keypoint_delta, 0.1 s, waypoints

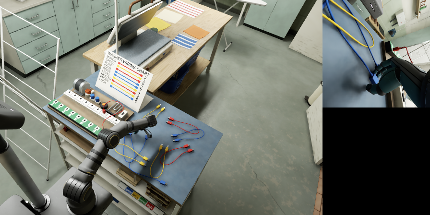R -49 1242 894, -7 94 33, -98 0 -19, 30, tips 13 18 104, 18 60 105, 3 61 105. Base. Camera 2156, 9 73 68, 99 -12 0

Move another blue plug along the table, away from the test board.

R501501499491499500507499504t500504500i500496500m500496500 B500500500
